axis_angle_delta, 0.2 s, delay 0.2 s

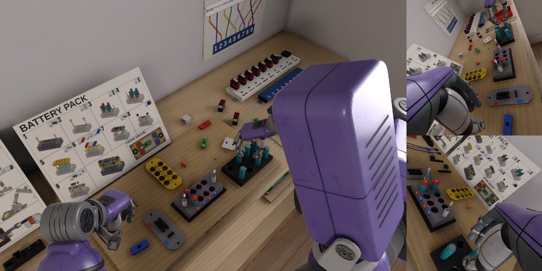R 439 -222 136, 0 0 -100, 88 48 0, 26, tips 15 27 125, 24 68 126, 6 67 125, -10 40 66. L 486 207 184, 0 0 -100, -46 89 0, 19, tips 15 -30 124, 24 -63 125, 6 -64 125, -10 -40 66. Base. Camera 108 333 889, 47 -49 -73, -70 -71 3

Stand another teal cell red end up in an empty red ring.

right position: -0.7 -5.6 -0.4; rotation: 0.02 -0.03 1.00 6.8; thumb: 0.0 0.0 0.0; index: 0.0 0.1 0.0; middle: 0.0 0.0 0.0; ring: 0.0 0.0 0.0
left position: 0.0 0.0 0.0; rotation: 0.95 0.30 0.11 0.1; gripper: 1.9; thumb: 0.0 0.0 0.0; index: 0.0 0.0 0.0; ring: 0.0 0.0 0.0
base: 0.0 0.0 0.0
